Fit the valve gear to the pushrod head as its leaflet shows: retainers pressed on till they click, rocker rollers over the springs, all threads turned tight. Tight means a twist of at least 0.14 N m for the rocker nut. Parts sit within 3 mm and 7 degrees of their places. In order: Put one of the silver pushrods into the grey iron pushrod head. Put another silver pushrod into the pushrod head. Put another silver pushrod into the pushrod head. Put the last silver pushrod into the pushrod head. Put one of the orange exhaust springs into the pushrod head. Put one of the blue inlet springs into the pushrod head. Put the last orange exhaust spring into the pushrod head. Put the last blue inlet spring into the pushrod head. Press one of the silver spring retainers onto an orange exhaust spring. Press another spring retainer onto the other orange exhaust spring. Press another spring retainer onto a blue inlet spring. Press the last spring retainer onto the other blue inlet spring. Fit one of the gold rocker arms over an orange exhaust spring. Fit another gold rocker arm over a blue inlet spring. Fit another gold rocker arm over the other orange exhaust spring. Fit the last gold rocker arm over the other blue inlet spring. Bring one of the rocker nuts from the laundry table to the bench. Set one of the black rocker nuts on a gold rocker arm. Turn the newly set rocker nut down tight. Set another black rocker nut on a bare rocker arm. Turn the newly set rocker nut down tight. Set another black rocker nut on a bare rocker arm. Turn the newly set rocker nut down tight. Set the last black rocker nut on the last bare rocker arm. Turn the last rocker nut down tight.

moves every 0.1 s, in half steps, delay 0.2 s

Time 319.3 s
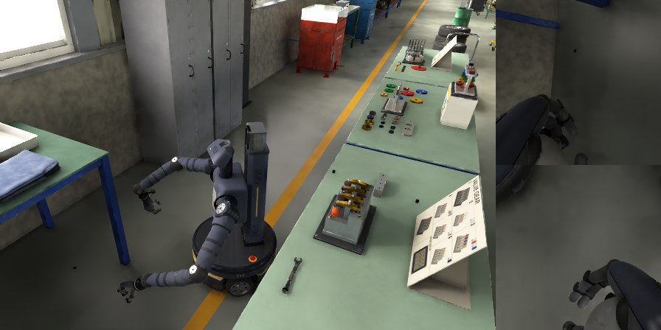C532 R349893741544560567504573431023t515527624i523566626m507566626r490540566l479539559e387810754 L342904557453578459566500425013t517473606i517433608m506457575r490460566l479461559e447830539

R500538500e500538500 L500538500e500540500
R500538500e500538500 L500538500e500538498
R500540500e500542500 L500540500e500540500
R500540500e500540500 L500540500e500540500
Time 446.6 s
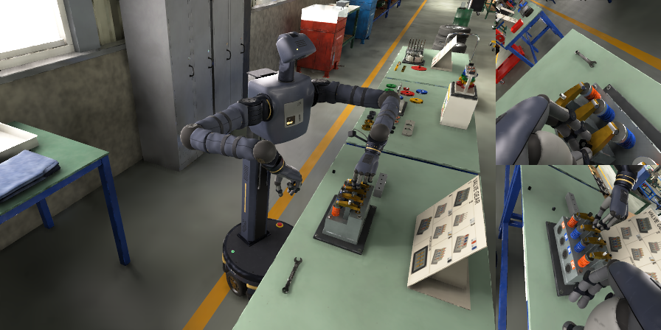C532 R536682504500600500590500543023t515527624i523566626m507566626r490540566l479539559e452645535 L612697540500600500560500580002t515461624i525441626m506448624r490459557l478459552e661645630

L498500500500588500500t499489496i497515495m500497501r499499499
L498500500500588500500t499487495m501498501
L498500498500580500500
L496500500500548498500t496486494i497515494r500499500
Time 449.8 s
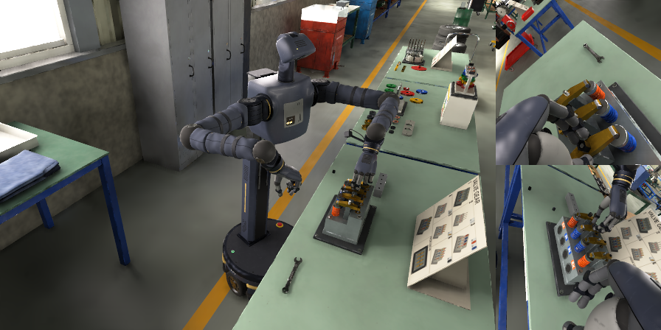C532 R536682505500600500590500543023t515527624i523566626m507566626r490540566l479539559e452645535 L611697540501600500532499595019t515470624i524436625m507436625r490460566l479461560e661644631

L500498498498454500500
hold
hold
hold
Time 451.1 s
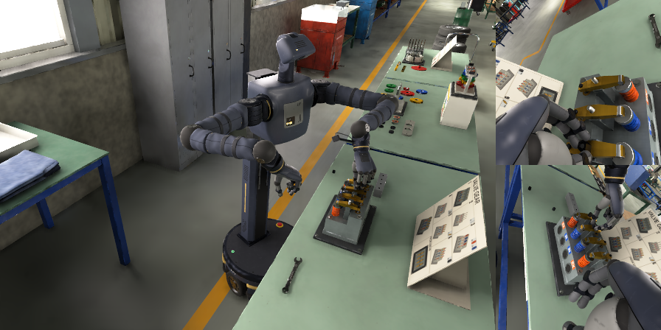C532 R536682504500600500590500543023t515527624i523566626m507566626r490540566l479539559e452645535 L611697540500600500488500599008t515465625i524441626m507442626r490460566l479461560e660646628

Lt501489496i499508498m499504497r500500497l500500498
Lt501487496i499509498m499504497
Lr500500497l501500497
L500498500500520500500r500500497l501500497
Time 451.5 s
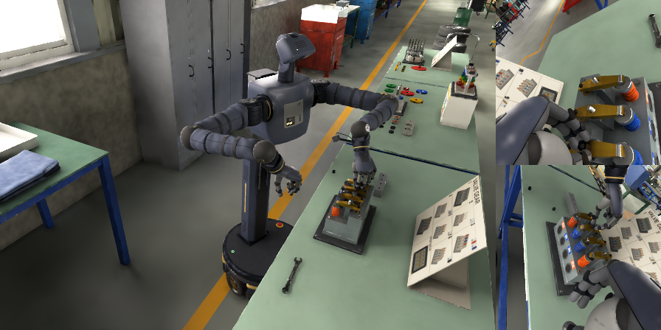C532 R536682504500600500590500543023t515527624i523566626m507566626r490540566l479539559e452645535 L611697540500600500489500599005t515464624i524441626m506445625r490460565l479461559e660646628

L500498500500548500500r500500497
L502500500500564500500r500500497l500500498
L502500500500568500500r500500497l500500498
L500498500500568500500t499488496i498508497l500500498
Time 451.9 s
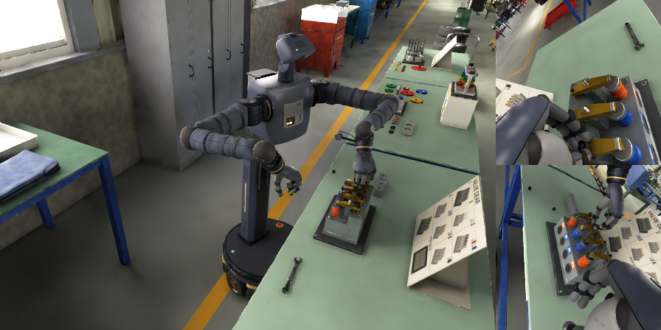C532 R536682505500600500590500543023t515527624i523566626m507566626r490540566l479539559e452645535 L611697540500600500512500599004t516463624i524442626m506446625r490460561l479461555e661647630

L500498498500568500500t498488495r500499497l500499498
L500498498500568500500t496488495i498510496l500499498
L500498500500568500500t495486495e483518474
L498498500500568500500i498512496r500499499l500499499
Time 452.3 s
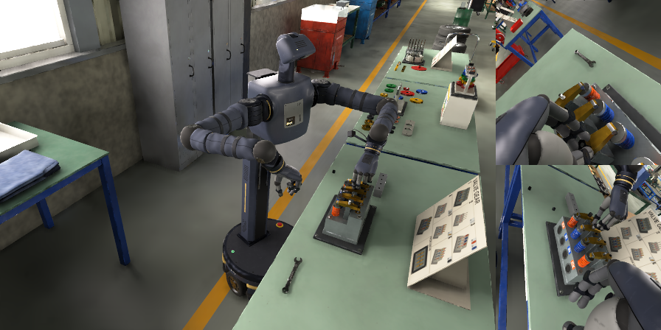C532 R536682505500600500590500543023t515527624i523566626m507566626r490540566l479539559e452645535 L612697540500600500560499580003t519462624i524441626m505448624r490460558l479460553e661651631

L496500502500568500500t500488496i498513495l500499499
L498500502500570500500t501487495i498514495r499499499
L498500502500568500500m501498501r499499499
L496498502500548500500t499486495i497515495m501499501r499498499
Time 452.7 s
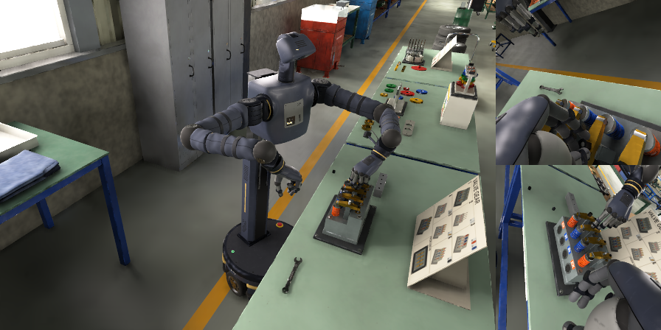C532 R536682504500600500590500543023t515527624i523566626m507566626r490540566l479539559e452645535 L612697540500600500591500540001t515461624i524440626m505449623r490459557l478459551e656655624

hold
L496498503500506498500
Lt498484494i496513495m500496502
hold
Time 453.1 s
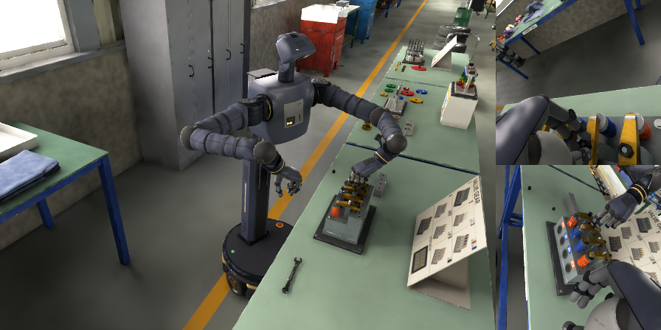C532 R536682504500600500590500543023t515527624i523566626m507566626r490540566l479539559e452645535 L612697539499600499599501513001t516462624i525441626m506451623r489457556l478458551e650656616

Lt499485494i497512495
Lt500493498i499506498m500498501
Lt502501500i501500500m501500500
Lt503503501i500498500m500499500
Lt503503500i500497500m500497500
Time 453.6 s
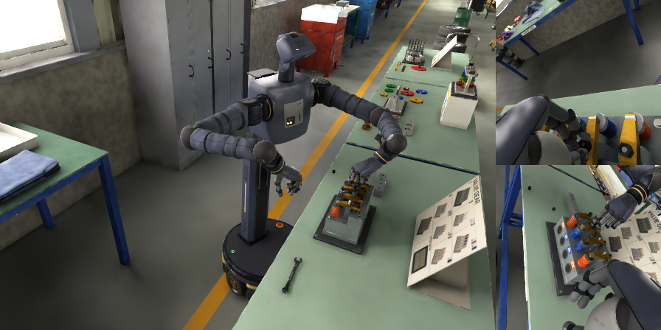C532 R536682504500600500590500543023t515527624i523566626m507566626r490540566l479539559e452645535 L612697539499600499599501513000t512461623i525441626m505450623r489457556l478458551e650656616

Lt502504500i500496500m500495501
Lt501508500i500493500m500485502r500501502l500501501
Lt500509500i499495500m501482503r500502506l501502505
Lt500505500i499498499m501480503r500501504l500501504
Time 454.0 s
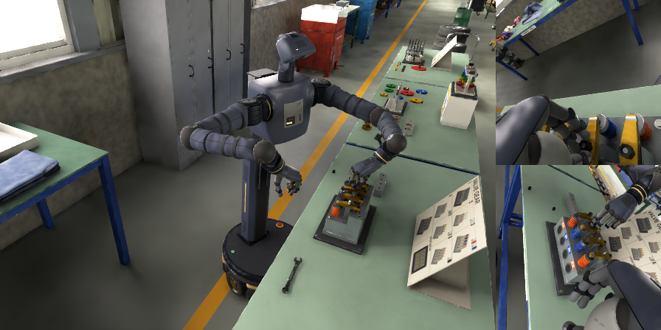C532 R536682504500600500590500543023t515527624i523566626m507566626r490540566l479539559e452645535 L612697539499600499599501513006t515466624i525438626m505450622r489457556l478458551e650656616

Lm501492501r501503504l500501503
Lm500500501r501502504l500500502
Lm500504500
Lr500500502l501500502
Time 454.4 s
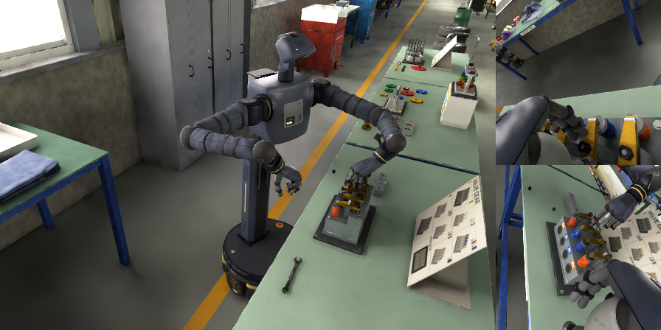C532 R536682505500600500590500543023t515527624i523566626m507566626r490540566l479539559e452645535 L612697540500600500599500513026t515473624i524434625m506430625r490459561l478460555e650656616

L500498500m500502500r500500502
L500494500l500500502e502490502
L500490500r500499502l500500502
L502488500
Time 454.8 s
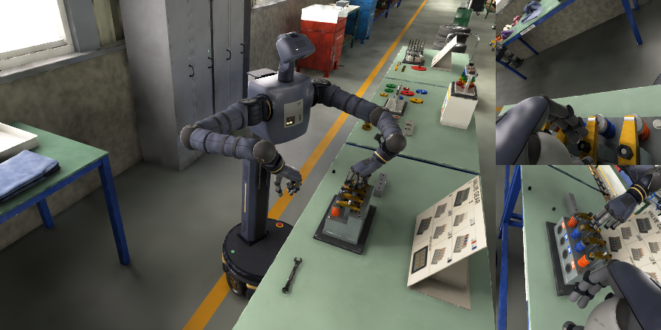C532 R536682504500600500590500543023t515527624i523566626m507566626r490540566l479539559e452645535 L612697540500600500599500513023t515473624i524434625m506434625r491461564l479460557e650656616

L500490500l501501501
hold
hold
R512506520 L502480504500498500500
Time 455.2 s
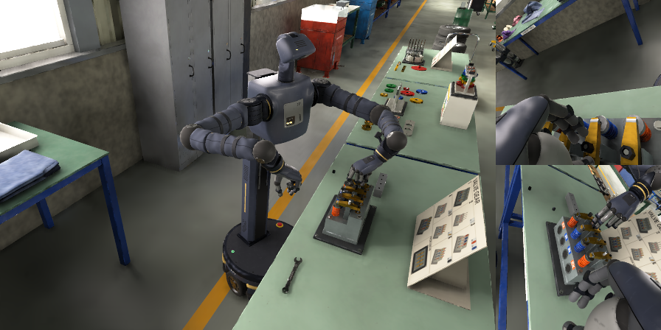C532 R536682504500600500590500543023t515527624i523566626m507566626r490540566l479539559e452645535 L612695540500600500599500513023t515473624i524434625m506434625r491460566l479461559e650654616

R525512541 L508462513500496500500
R537518563 L527466540500490500500
R547524578500502500500 L546480566500484500500e556492571
R557530594 L562488586500480500500e564500600
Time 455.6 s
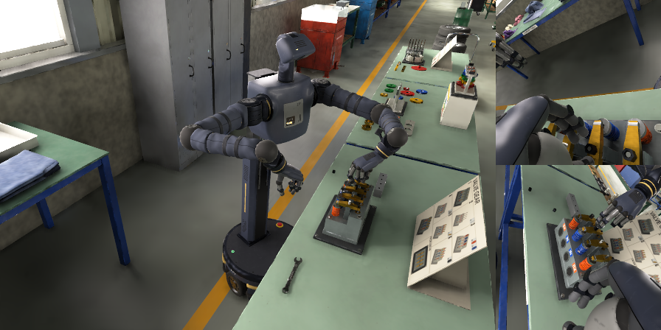C532 R539683509500600500590500543023t515527624i523566626m507566626r490540566l479539559e452645535 L612690541500600500599500514023t515473624i524434625m506434625r491460566l479461559e651652617

R562532602500502500500 L569490597500476502500e563502616
R562532604 L569494599500476502500e552502619
R562534602500502498500 L567494599502476500500e540498620
R561534600e554498470 L567492599502474500500
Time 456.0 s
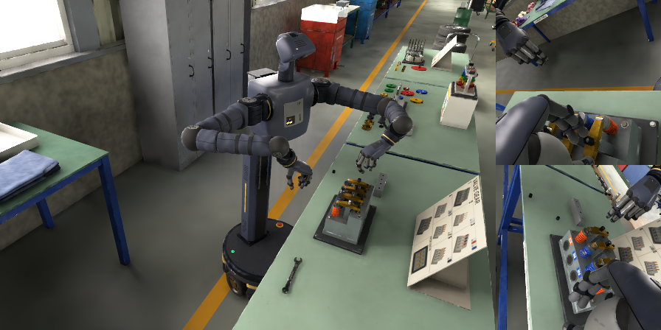C532 R551690528499600500591501542023t515527624i523566626m507566626r490540566l479539559e454646533 L625687558500600499596500529023t515473624i524434625m506434625r491460566l479461559e665652638

R560532602500502498500 L567492597502474500500
R562532604 L569492599502476500500
R562534604500502500500 L569492599500476500500
R562534602 L569492597500476500500
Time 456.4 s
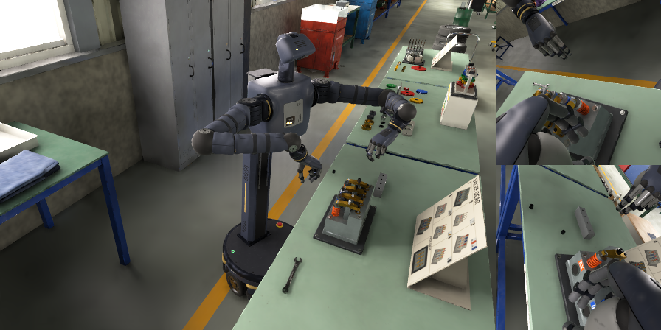C532 R564697551499600500591501541023t515527624i523566626m507566626r490540566l479539559e466646526 L640685580500600499588500547023t515473624i524434625m506434625r491460566l479461559e672651666

R562534602500502498500 L569494597502476500500e481486608
R562534602 L569494597502476500500
R562532602500502498500e645536499 L565492596502476500500
R562532600500504500500e647542516 L560492588502478500500
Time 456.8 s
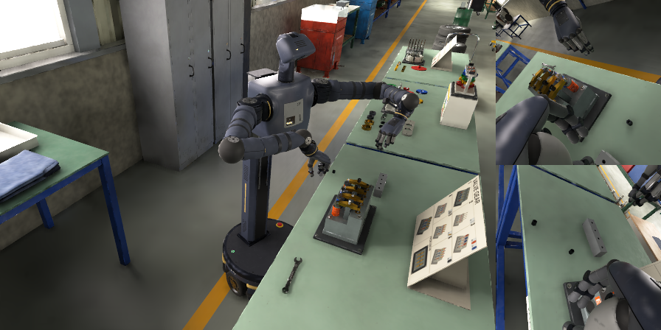C532 R578705574499600500592501540023t515527624i523566626m507566626r490540566l479539559e491650518 L656684602501600499577500563023t515473624i524434625m506434625r491460566l479461559e669650692

R562534600e642546529 L553494575500482500500
R562534600500502498500e635548546 L541496557500486500500
R561534600500502498500 L527496540502490500500
R561534600 L513498522
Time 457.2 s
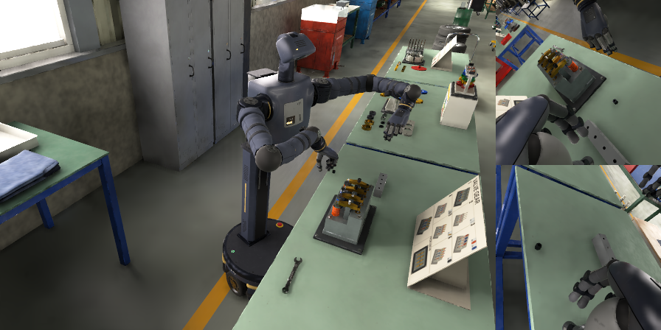C532 R592713597499600500592501539023t515527624i523566626m507566626r490540566l479539559e524659521 L669682622500600499566500575023t515473624i524434625m506434625r491460566l479461559e662648711

R561534600500502498500 L503500506500498500500
R556532589
R545530574500502500500
R529534546e524556551
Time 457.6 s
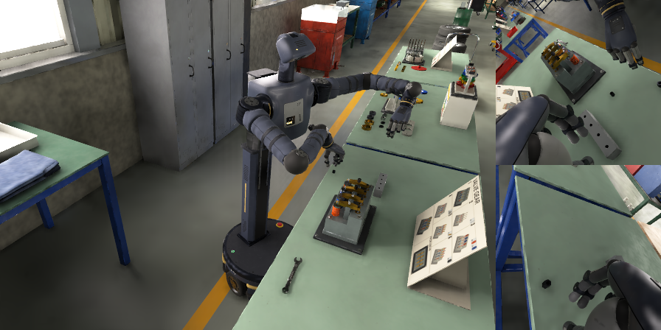C532 R608721622500600500593500537023t515527624i523566626m507566626r490540566l479539559e554672540 L673682627500600500562500578023t515473624i524434625m506434625r491460566l479461559e660647715

R512536520e494564532
R502524504e490538513
Re496512503
hold
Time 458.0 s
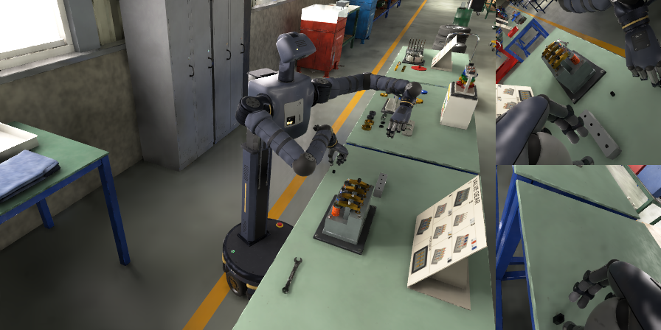C532 R613727631499600500593501537023t515527624i523566626m507566626r490540566l479539559e557681548 L673682627500600500562500578023t515473624i524434625m506434625r491460566l479461559e660647715

hold
R500514498498506498500e489528509
R500526498498512498500e480550518
R498528498500510500500e480548518
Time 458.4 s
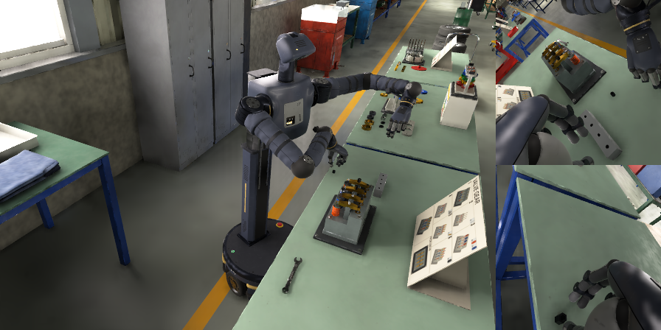C532 R613728631500600500593500537023t515527624i523566626m507566626r490540566l479539559e556682548 L673682627500600500562500578023t515473624i524434625m506434625r491460566l479461559e660647715

R498526498500506500500e480538512
R500526500e483532510
R500522500e485526510
R500514500
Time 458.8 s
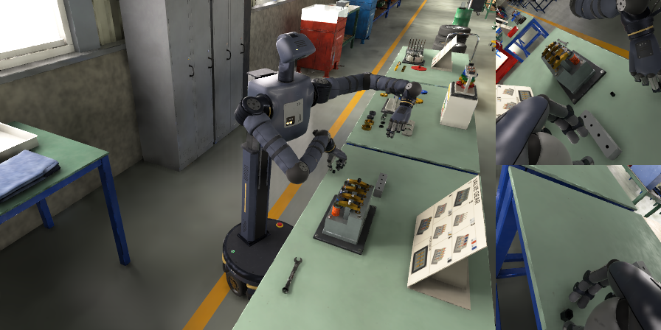C532 R613734631500600500595500530023t515527624i523566626m507566626r490540566l479539559e552692552 L673682627500600500562500578023t515473624i524434625m506434625r491460566l479461559e660647715

hold
hold
hold
Rt500504500i500495500m500494500
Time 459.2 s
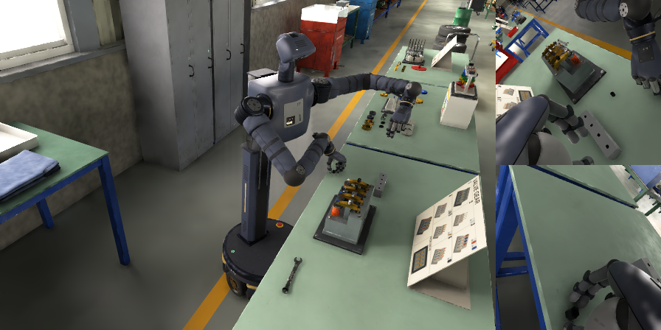C532 R613738631500600500595500530023t515527624i523566626m507566626r490540566l479539559e550696553 L673682627500600500562500578023t515473624i524434625m506434625r491460566l479461559e660647715

hold
Rt500504501i500494500m500494500
Rt500504501i500494500m500494500
Rt500504500i500494500m500494500
Rt500506500i500494500m500494500
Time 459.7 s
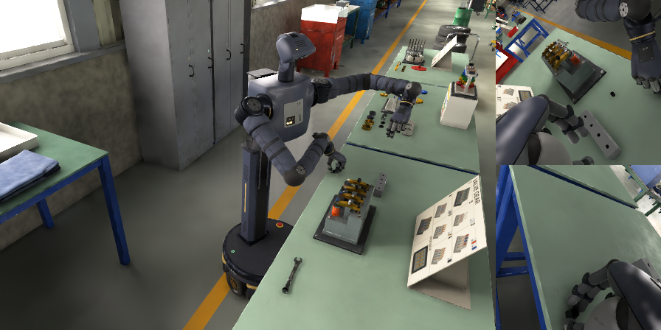C532 R613738631500600500595500530014t515531625i523561626m507560626r490540566l479539559e550696553 L673682627500600500562500578023t515473624i524434625m506434625r491460566l479461559e660647715

Rt500502499i500497499m500494499
Rt500506498m499498498r500500499
Rt501510497i499496498m499498498r500500497l501500498
Rt501509498i499497499m499500499
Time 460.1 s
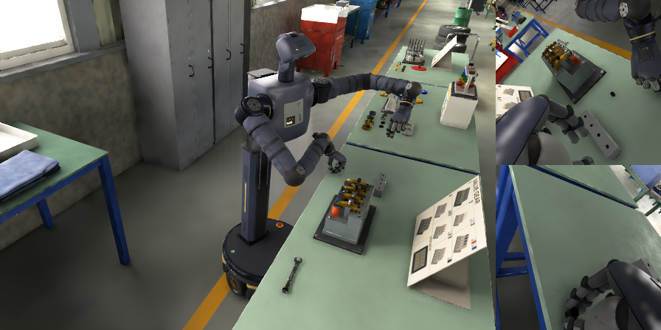C532 R613737631500600500595500530007t515533625i524556626m507554626r490540566l479539559e550695553 L673682627500600500562500578023t515473624i524434625m506434625r491460566l479461559e660647715

R498488500t500506499r500500497l501500497
R498466500m500498499r500500497l500500497e506494501
R500440496e508488497
R499420488500498500500r500501498l500501498
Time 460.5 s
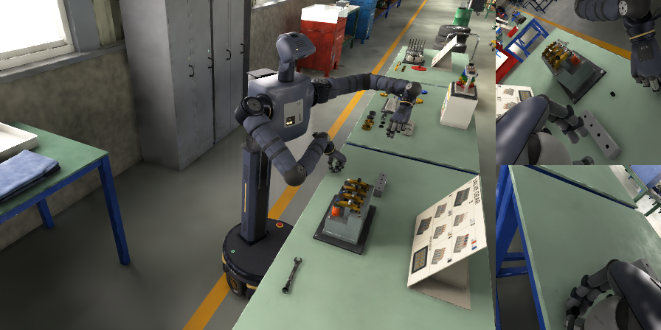C532 R613736631500600500595500530006t515535625i524557626m506555625r490540563l479539557e550695553 L673682627500600500562500578023t515473624i524434625m506434625r491460566l479461559e660647715

R497406473500496500500r500501498
R495400457500492500500t501506498i499495498
R492406437500490500500r500501498l500501499
R489420420500486502500t501507498
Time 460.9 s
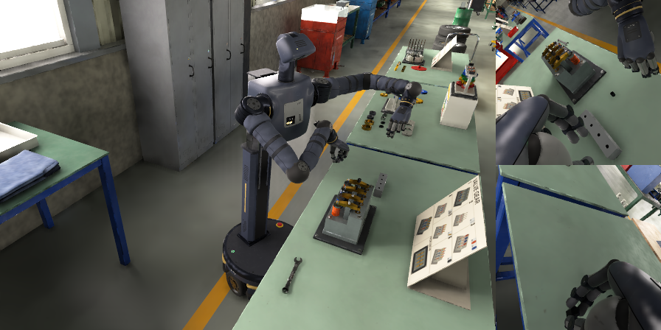C532 R613717627501600500595499532006t515535625i524557626m506555625r490541560l479540554e553690550 L673682627500600500562500578023t515473624i524434625m506434625r491460566l479461559e660647715

R487438406500484502500r500501498l500501498
R486454396500482500500
R485466389500482500500r500501499
R486474385500482500500
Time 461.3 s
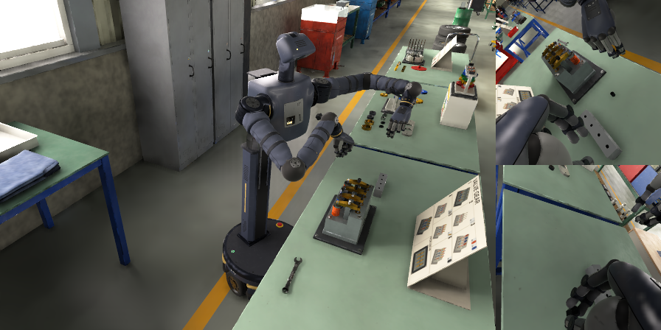C532 R610701608500600500591500542005t515535624i524557625m506555625r490542558l478541553e546679537 L673682627500600500562500578023t515473624i524434625m506434625r491460566l479461559e660647715

R488478386500482502500
R488480386500480502500
R486482385500480500500
R486482385500480500500
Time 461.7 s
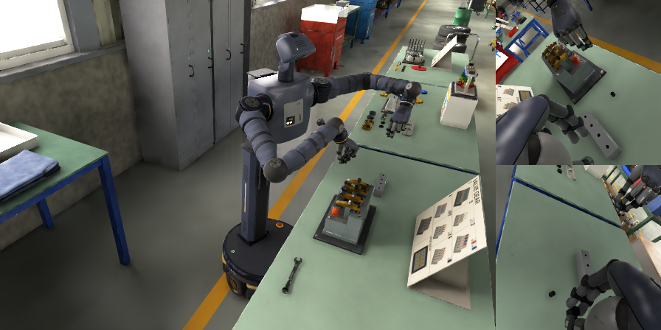C532 R607695583500600500584500555005t515535624i524557625m506555625r490542558l478541552e528673526 L673682627500600500562500578023t515473624i524434625m506434625r491460566l479461559e660647715

R486480385500480502500
R486480385500482502500
R488480386500482500500
R488480386498480500500
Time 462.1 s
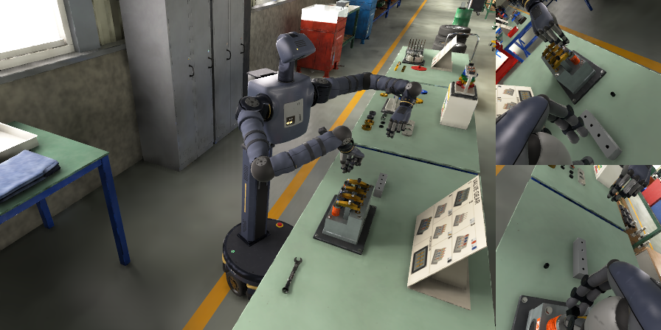C532 R604690557500600500574500567005t515535624i524557625m506555625r490542558l478541552e517669522 L673682627500600500562500578023t515473624i524434625m506434625r491460566l479461559e660647715

R485482387498480500500
R485482387498480500500
R486492396498482502500
R490510414500486502500
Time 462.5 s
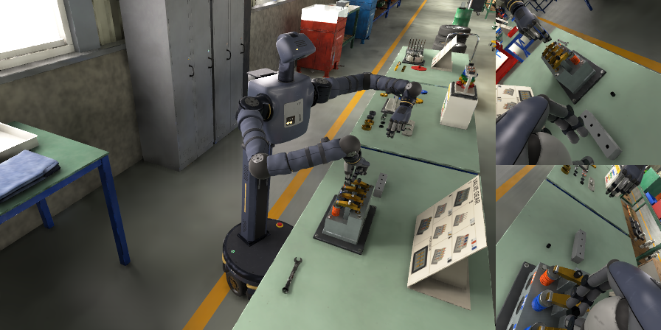C532 R601686532500600500564499577005t515535624i524557625m506555625r490542558l478541552e514665520 L673682627500600500562500578023t515473624i524434625m506434625r491460566l479461559e660647715

R493528441500490500500
R497538471498494500500
R499532492
R500516500
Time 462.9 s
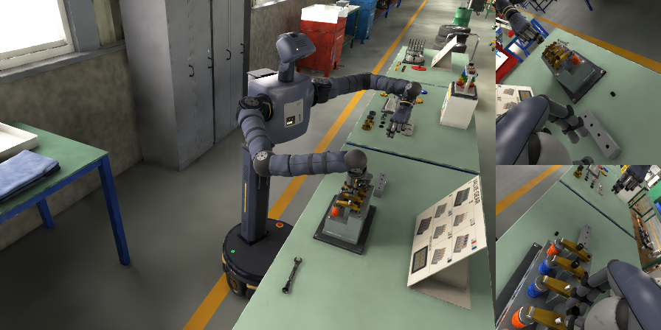C532 R599690515500600501556499583005t515535624i524557625m506555625r490542558l478541552e518663521 L673682627500600500562500578023t515473624i524434625m506434625r491460566l479461559e660647715

R500504500
hold
hold
R500504502
R500510504
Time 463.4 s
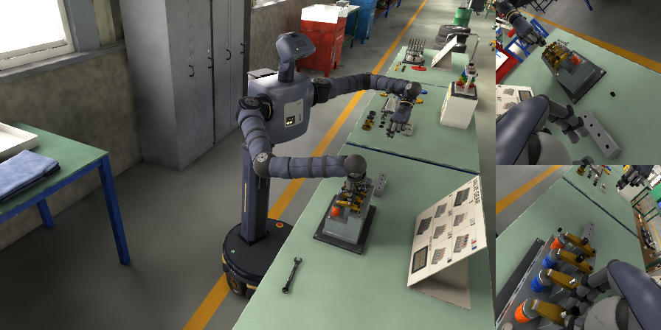C532 R599693514500600500556500583005t515535624i524557625m506555625r490542558l478541552e518664521 L673682627500600500562500578023t515473624i524434625m506434625r491460566l479461559e660647715

R500510502t499507498i499495498
R500508500
R500510500
R500510500
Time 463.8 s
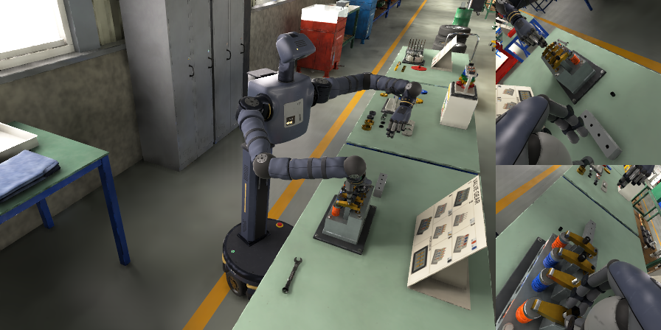C532 R599695515500600500556500583005t515535624i524557625m506555625r490542558l478541552e518665521 L673682627500600500562500578023t515473624i524434625m506434625r491460566l479461559e660647715

R500506500
hold
hold
R500500500500538500500t501508497i498494498m500497499e461502493
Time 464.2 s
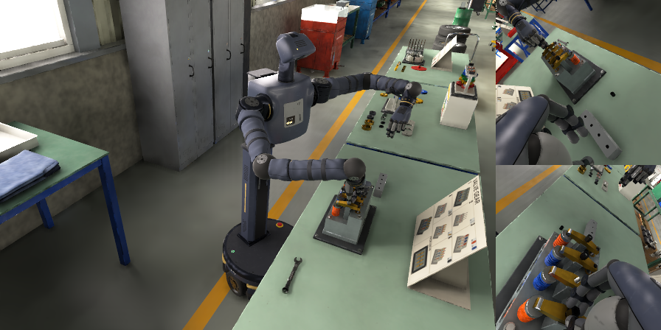C532 R599696515500600500556500583005t514535624i524556625m506555625r490542558l478541552e518666521 L673682627500600500562500578023t515473624i524434625m506434625r491460566l479461559e660647715

R500500500500578500500t501511497i498493498m500496499r500501499
R498500500500596500500t502512496l500501499
R498500500500602500500t501510497m500497499r499501498
R500500500500600500500t502511496
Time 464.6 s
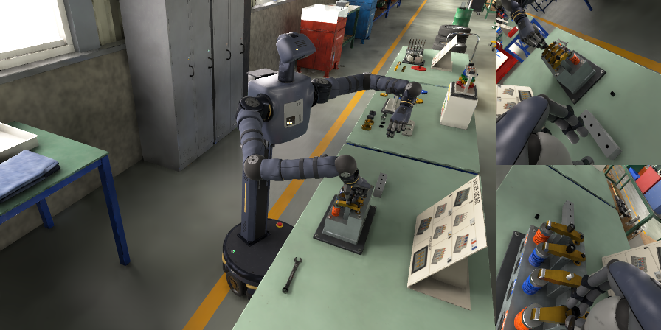C532 R599696515500600500583501556005t514536624i523557625m506555625r490543557l478541552e510667520 L673682627500600500562500578023t515473624i524434625m506434625r491460566l479461559e660647715

R500500502500594498500m500496498e471520507
R500500500500564498500
hold
R500500500500504500500
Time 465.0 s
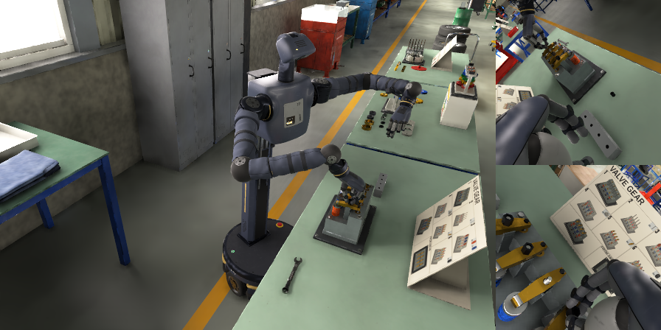C532 R598696515500600500599500488005t515536624i523556625m506555625r489543556l478542551e498670521 L673682627500600500562500578023t515473624i524434625m506434625r491460566l479461559e660647715

hold
Rt501509497m500497498
Rt500504499i499497499m500499499
Rt500499500i500501500m500501500
Rt500498500i500502500m500502500
Rt500497500i500503500m500503500
Rt500496500i500504500m500504500
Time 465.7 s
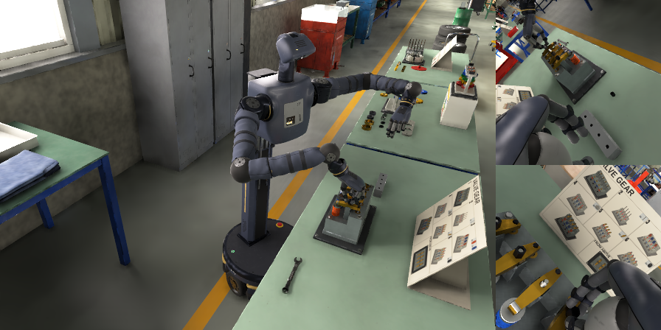C532 R598696515500600500599500483007t515534624i524557626m506555625r489543556l478542551e498671521 L673682627500600500562500578023t515473624i524434625m506434625r491460566l479461559e660647715

Rt500493500i500509500m500511500r500498503l501498502
Rt500495500i500507500r500499503l500499503
Rm500506500r500498507l501498505
Ri500501500r500500504l500499503
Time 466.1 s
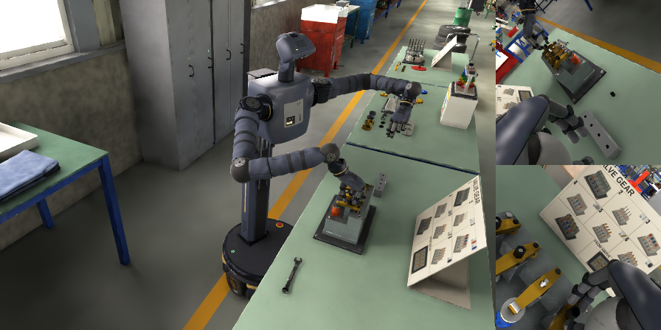C532 R598696515500600500599500483019t514529624i524564626m506563625r490542557l478541552e498671521 L673682627500600500562500578023t515473624i524434625m506434625r491460566l479461559e660647715

Rl500500502
R508498499r500500502l500500502
R518496498
R518498502r500500502
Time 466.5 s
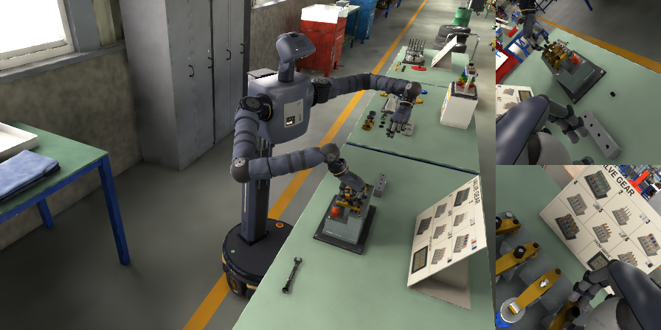C532 R599696515500600500599500483024t514527624i524567626m506566625r490542562l478540556e498671521 L673682627500600500562500578023t515473624i524434625m506434625r491460566l479461559e660647715

R513500508t501501500r500500502l501500502
R513500510
R517500508t502505499
R520500502t502507499r500499501l501499501
